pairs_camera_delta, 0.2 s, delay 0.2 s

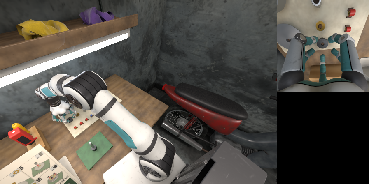R -490 172 766, 0 70 71, -20 70 -69, 56, tips 0 -36 147, 34 -11 146, 21 29 147, -21 29 147, -34 -11 146. Base. Camera 730, 0 -70 -71

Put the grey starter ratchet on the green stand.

position x=-3 y=+23 z=+22 rotation rx=+0.0 ry=+0.0 rz=+0.1 grip=+1 index index_x=+1 index_y=+0 index_z=+0 middle middle_x=+0 middle_y=+1 middle_z=+0 ring ring_x=+0 ring_y=+0 ring_z=+0 little little_x=-1 little_y=+0 little_z=+0
